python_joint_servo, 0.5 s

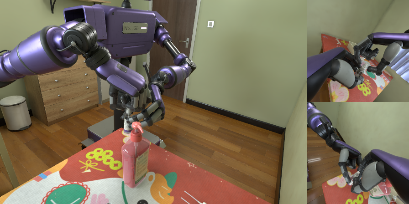R joints 11 70 10 117 92 -78 -8, 593 -541 190, -10 12 -99, 81 58 -1, 16, tips 29 52 196, 29 113 198, 11 76 129, -17 70 115, -37 69 104. L joints 63 -9 -85 81 16 -30 120, 590 -537 145, -26 -88 -39, -96 28 0, 29, tips 26 -54 217, 41 -108 218, 11 -111 219, -18 -75 98, -39 -73 89. Torso joints 399. Camera 1062 -1044 553, -51 75 -42, 81 59 6
right.servo_j([0.190, 1.217, 0.171, 2.040, 1.613, -1.366, -0.132])
right.gripper.move(0.016)
right.move_thumb(0.029, 0.052, 0.196)
right.move_index(0.029, 0.113, 0.198)
right.move_middle(0.011, 0.076, 0.129)
right.move_ring(-0.017, 0.070, 0.115)
right.move_little(-0.037, 0.069, 0.104)
left.servo_j([1.106, -0.162, -1.481, 1.411, 0.278, -0.529, 2.089])
left.gripper.move(0.029)
left.move_thumb(0.026, -0.054, 0.217)
left.move_index(0.041, -0.108, 0.218)
left.move_middle(0.011, -0.111, 0.219)
left.move_ring(-0.018, -0.075, 0.098)
left.move_little(-0.039, -0.073, 0.089)
torso.move(0.399)

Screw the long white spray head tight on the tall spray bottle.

right.servo_j([0.321, 1.225, 0.038, 2.027, 1.646, -1.410, -0.438])
right.gripper.move(0.015)
right.move_thumb(0.029, 0.053, 0.196)
right.move_index(0.029, 0.112, 0.198)
right.move_middle(0.011, 0.076, 0.130)
right.move_ring(-0.017, 0.071, 0.116)
left.servo_j([1.107, -0.162, -1.481, 1.411, 0.280, -0.528, 2.088])
left.gripper.move(0.015)
left.move_thumb(0.028, -0.081, 0.209)
left.move_index(0.039, -0.095, 0.215)
left.move_middle(0.011, -0.096, 0.214)
left.move_ring(-0.018, -0.076, 0.098)
left.move_little(-0.038, -0.072, 0.090)
